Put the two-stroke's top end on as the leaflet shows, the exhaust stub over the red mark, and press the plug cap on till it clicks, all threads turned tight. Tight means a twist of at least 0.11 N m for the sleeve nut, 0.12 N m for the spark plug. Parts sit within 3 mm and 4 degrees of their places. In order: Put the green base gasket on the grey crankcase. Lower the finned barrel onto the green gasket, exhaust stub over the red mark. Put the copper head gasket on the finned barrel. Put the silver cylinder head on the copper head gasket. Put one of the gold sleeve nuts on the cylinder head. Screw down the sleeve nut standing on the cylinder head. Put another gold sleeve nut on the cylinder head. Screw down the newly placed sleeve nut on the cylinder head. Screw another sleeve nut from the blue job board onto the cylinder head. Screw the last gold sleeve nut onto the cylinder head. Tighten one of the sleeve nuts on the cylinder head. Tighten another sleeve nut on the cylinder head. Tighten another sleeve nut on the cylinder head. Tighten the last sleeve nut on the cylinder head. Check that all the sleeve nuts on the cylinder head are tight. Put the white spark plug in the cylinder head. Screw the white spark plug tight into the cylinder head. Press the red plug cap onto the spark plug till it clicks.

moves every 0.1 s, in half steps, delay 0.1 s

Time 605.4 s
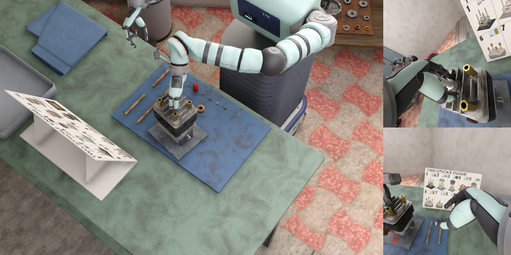C561 R449855529534579448417500444019t513517605i513561606m505537562e448830639 L479873481500600500508500600032t513483604i520438605m505438605e555834493

Lt500492500i500508500m500507500
Lt500488500i500512500m500511500
Lt500498500i500502500m500502500
Lt501494498i499502499m500501499
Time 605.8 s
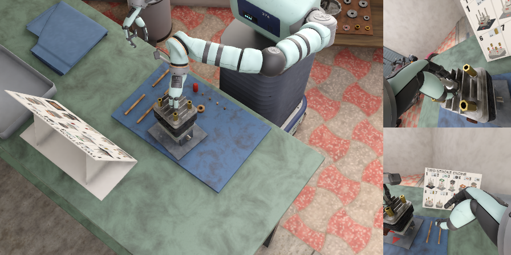C561 R449855529534579448417500444019t513517605i513561606m505537562e448830639 L479873481500600500508500600017t513475605i520445606m505446605e555834493

Lt501490496i499504498m500503498
L504496502500502500500t501485495i499507498m500506498
L504496500500522502500t501487496
L504496500500548502500t501492498i499506498m500503499
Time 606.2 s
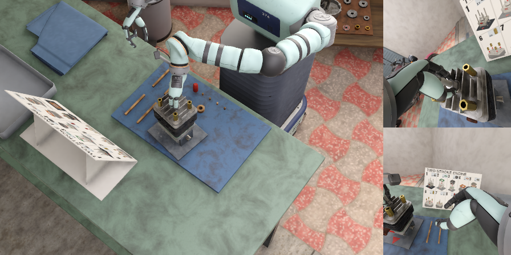C561 R449855529534579448417500444019t513517605i513561606m505537562e448830639 L479873481500600500515500599015t512473603i520445605m505446604e557835491

L504496500500576500500
L502496500500596500500
L502496502500604500500
L504496502500606500500
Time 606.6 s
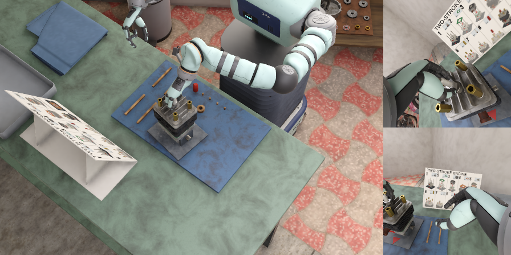C561 R449855529534579448417500444019t513517605i513561606m505537562e448830639 L479874480500600500566500575015t512473604i519445605m505446604e565842482

L504496502500606500500t502489497m500504499
L502496502500606502500t502488496i499507498m500505498
L502496504500606502500i499508498
L502496504498606500500t502487496m500506498
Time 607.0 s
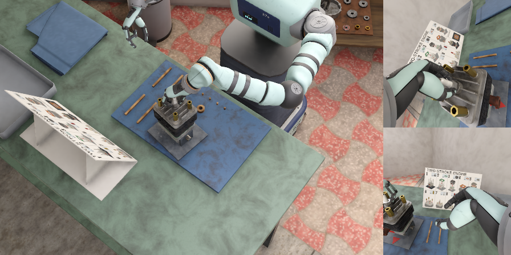C561 R449855529534579448417500444019t513517605i513561606m505537562e448830639 L479874480500600501600500503015t512473604i519445605m505446604e571855476

L502496504498590500500
L502496506500568500500
L504496506500538500500
L504496506498514500500
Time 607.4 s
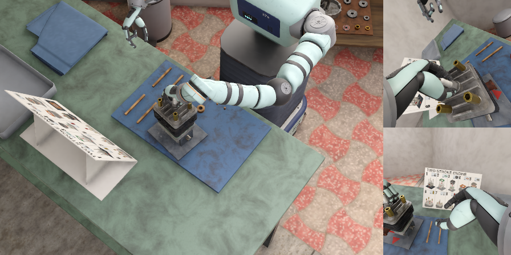C561 R449855529534579448417500444019t513517605i513561606m505537562e448830639 L479874480500600502583501445015t512474604i519446605m505447604e562858481

hold
hold
L504496502500500500500
hold
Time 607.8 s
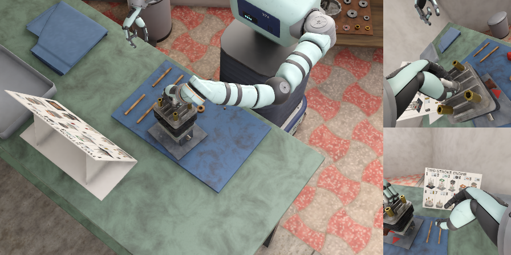C561 R449855529534579448417500444019t513517605i513561606m505537562e449830639 L479874480499600501582501443015t512474604i519446605m505447604e562857482

L504496504
hold
L504496502500500500500
hold
hold
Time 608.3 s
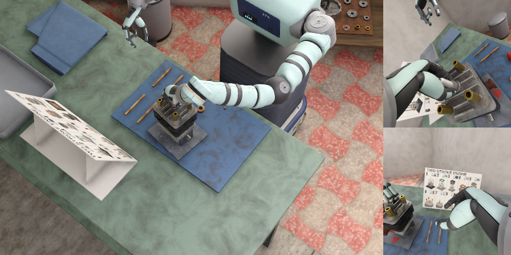C561 R449855529534579448417500444019t513517605i513561606m505537562e448830639 L478874480499600502582502443014t512474604i519446605m505447604e562858482

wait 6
Lt502492498i500504499m500503499
Lt500499500i500501500m500501500
Lt500501500i500499500m500499500
Lt500501500i500498500m500498500
Lt500502500i500498500m500498500
L504498500t500502500i500497500m500497500
Lt501507500i500494500m500493500
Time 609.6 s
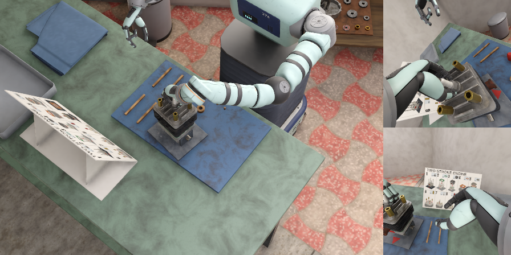C561 R449855529534579448417500444019t513517605i513561606m505537562e448830639 L478873480499600502582502443020t512477604i520443605m505444605e561857482

Li500495500m500494500
hold
hold
L504496502498490500500
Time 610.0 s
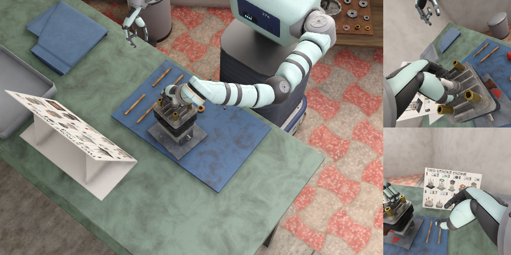C561 R449855529534579448417500444019t513517605i513561606m505537562e448830639 L478874480499600502582502443032t512483604i520438605m505438605e561858482

L506496504498466498500
L506496504500440498500
L506494502500416500500
L504494502500400500500
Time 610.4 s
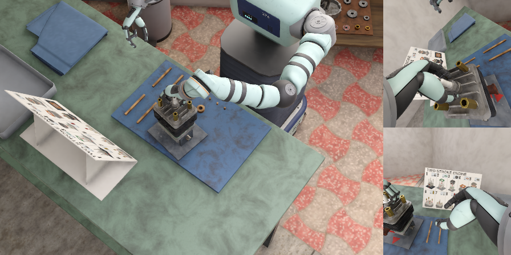C561 R449855529534579448417500444019t513517605i513561606m505537562e448830639 L479874480501600500597499474032t513483604i520438605m505438605e566858479

L502496504500396502500
L502498504500394502500
L502498502502394500500
L502496500502394500500
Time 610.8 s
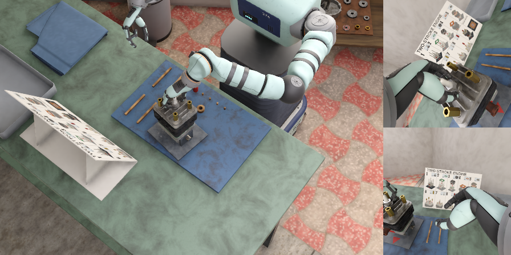C561 R449854529534579448417500444019t513517605i513561606m505537562e448830639 L479874481500600500586500552032t513483604i520438605m505438605e571849477

L502496502500392500500
L502496502500400500500
L502494502500420500500
L504494502498444500500
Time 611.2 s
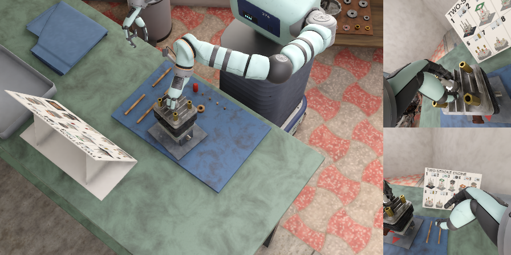C561 R449855529534579448417500444019t513517605i513561606m505537562e448830639 L479873481500600500526500597032t513483604i520438605m505438605e561836487

L506498502498472500500
L504498502
hold
hold
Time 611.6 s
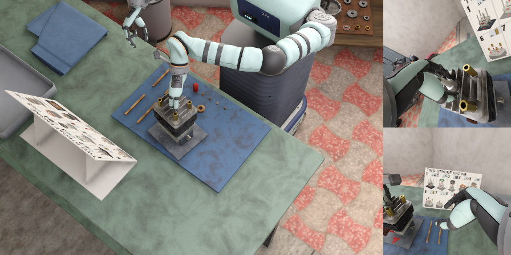C561 R449855529534579448417500444019t513517605i513561606m505537562e448830639 L479873481500600499507501600032t513483604i520438605m505438605e556833493

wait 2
Lt500499500i500501500m500501500
Lt500493500i500507500m500506500
Lt500488500i500512500m500511500
Lt500494500i500507500m500506500
